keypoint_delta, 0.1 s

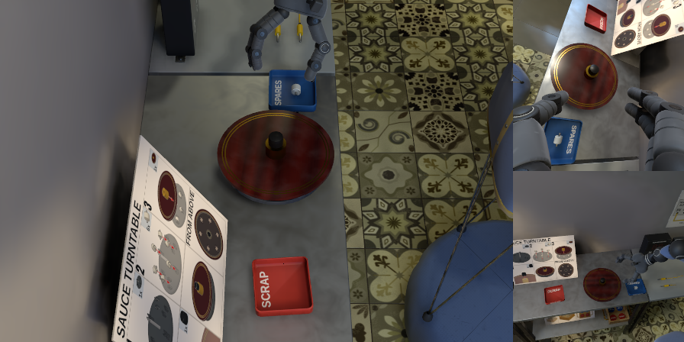R 45 1224 1310, -28 79 -54, -92 -38 -9, 101, tips 0 -64 177, 15 60 178, -15 60 178. Base. Camera 1422, -1 77 64, 100 1 0

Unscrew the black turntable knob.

R493493468514514531506518507t500501500i500503500m500503500 B500500500
